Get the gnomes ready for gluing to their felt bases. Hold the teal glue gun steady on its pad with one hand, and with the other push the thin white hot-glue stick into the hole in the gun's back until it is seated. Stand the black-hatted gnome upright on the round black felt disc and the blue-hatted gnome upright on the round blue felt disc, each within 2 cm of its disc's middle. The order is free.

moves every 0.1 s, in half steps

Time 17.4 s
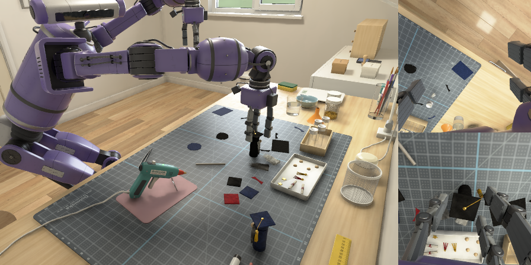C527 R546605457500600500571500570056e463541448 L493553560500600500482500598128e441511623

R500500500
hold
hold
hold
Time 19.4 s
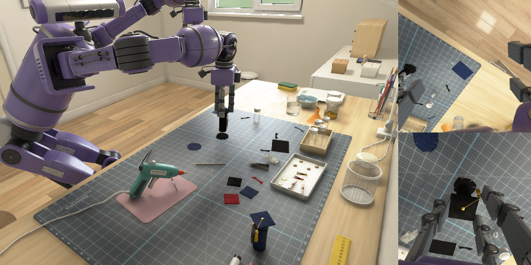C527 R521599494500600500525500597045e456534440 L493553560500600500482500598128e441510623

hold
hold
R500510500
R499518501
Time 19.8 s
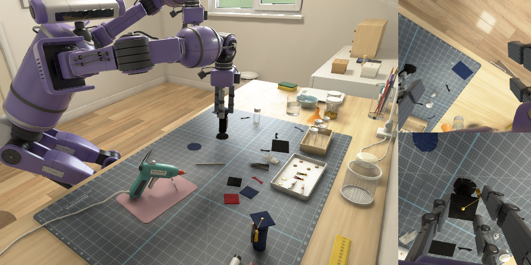C527 R521600494500600500525500597045e456535440 L493553560500600500482500598128e441510623

R497524503
R497524503
R497518503
R499510501
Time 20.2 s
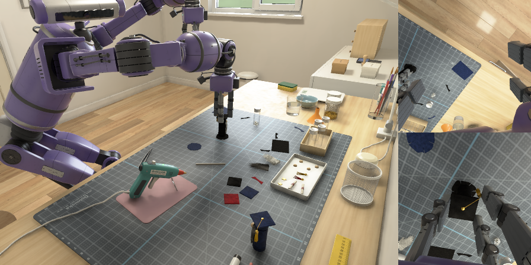C527 R521605494500600500525500597045e456536440 L493553560500600500482500598128e441510623

R500504500
R501500499500500500519
hold
R500502500
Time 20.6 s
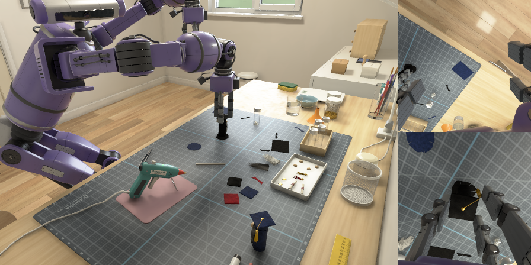C527 R521605494500600500525500597049e457536440 L493553560500600500482500598128e441510623

hold
hold
hold
hold
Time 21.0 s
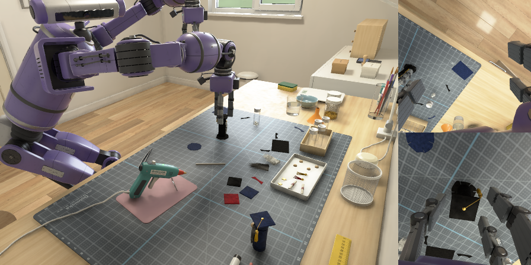C527 R521605494500600500525500597064e457537440 L493553560500600500482500598128e441510623

hold
hold
R500490500 L500502497500502497460
R499478499 L498504493500506494460
R497464492 L495504490500512492460
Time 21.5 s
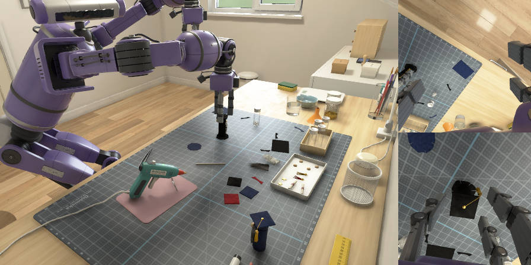C527 R521603494500600500525500597064e456536440 L493554559502600500484501599127e441511624

R492458479500498500468e484478488 L495506487499518486500
R485460460500494500500 L495510482498522482460
R478470444500492500500 L495510479498524479460
R473490426500492500500 L495510476499526477473
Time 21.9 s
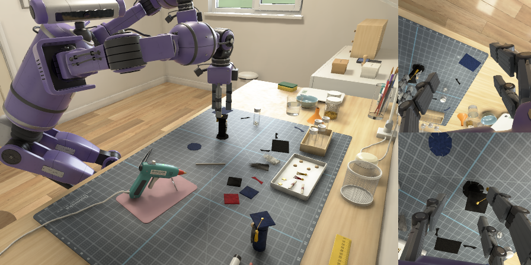C527 R518595486500600500521500598056e451532434 L492556555515599498501502600088e440511627

R468506414500490500500 L495512476499528477500
R466518412500488500500 L495512476498528479500
R468524414499488501500 L493512478498526479500
R468534414499488501500 L493512478498526479500
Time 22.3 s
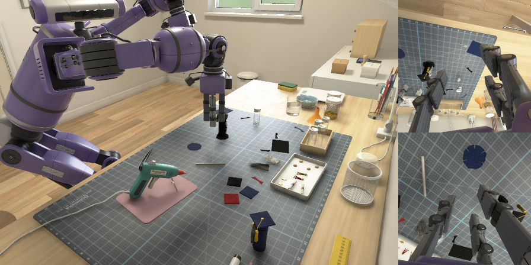C527 R510598467501600500513500599032e438534423 L491558550531595492522501598060e438513631

R467540415500488500500 L493512478498526479500e489502517
R468542419500490500500 L495510476498526479500e491506519
R473542429500492500500 L493510478498526479500e494512519
R481542444499492501500 L495512479498526479500e495514517
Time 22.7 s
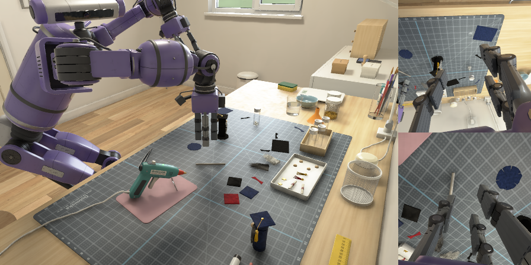C527 R504607449501600500504500600032e427535416 L489561545544588483541497591061e437515635

R485538460499494501500 L496512478498526479500e495514517
R492528476 L495512476498528479500
R495518490 L492512476499526477500
R499510499 L493510480499522480500
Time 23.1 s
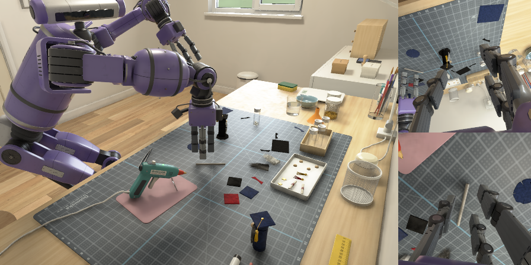C527 R501613443500600500502500600032e424535414 L488563540554580472558489581060e436518639

L495508485498520485500
L497506489498514490500
L498504493498508493500
hold
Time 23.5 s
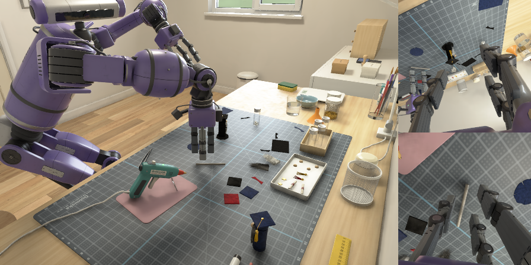C527 R501614444500600500502500600032e424535414 L487565537557574465565484574060e435521641

hold
hold
R501508501500500500490
R501518501
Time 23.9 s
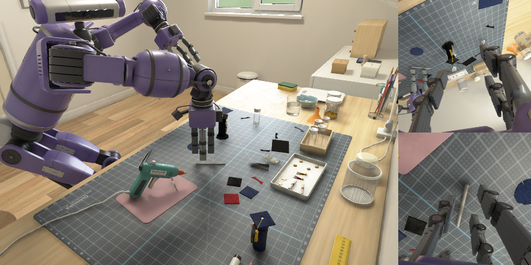C527 R502615444500600500502500600032e424535414 L487565537557574465565484574060e435521641

R501530499
R501534499
R500530500
R500522500
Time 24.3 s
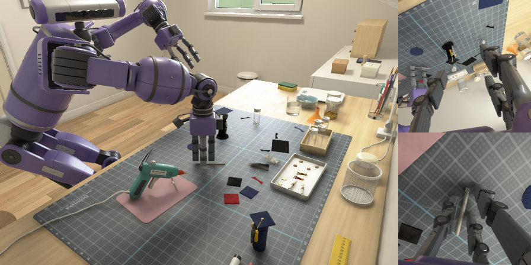C527 R502622444500600500502500600022e426536415 L487565537557574465565484574061e435521641

R500516500
R500510500
R500506500
R500504500500498500478
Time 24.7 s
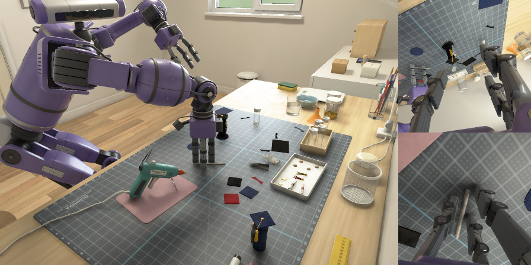C527 R502623444500600500502500600022e426537415 L487565537557574465565484574061e435521641

R500506500
hold
hold
hold
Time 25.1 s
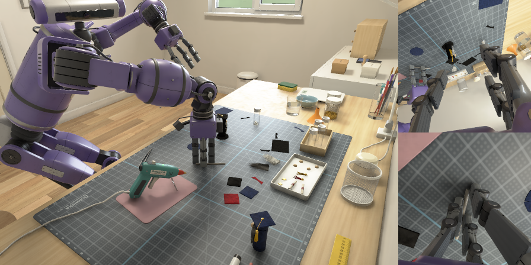C527 R502624444500600500501500600006e427537415 L487565537557574465565484574060e435521641

R499504499
hold
hold
R499494499
R499480499 L500500497500502500500
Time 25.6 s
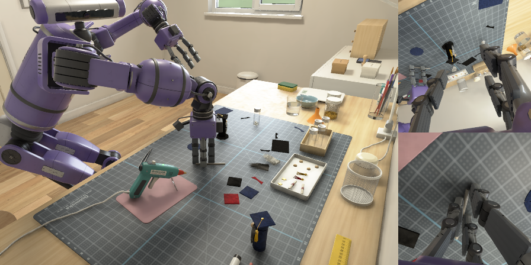C527 R502623444500600500501500600006e426537415 L487565537557574465565484574060e435521641

R497456497501500501500 L498502493500504497500
R493436496500498503500 L497506486500506494500
R488420492500494506500 L494512471500510492500
R482410487499492510500 L492518452498516487500e519508479
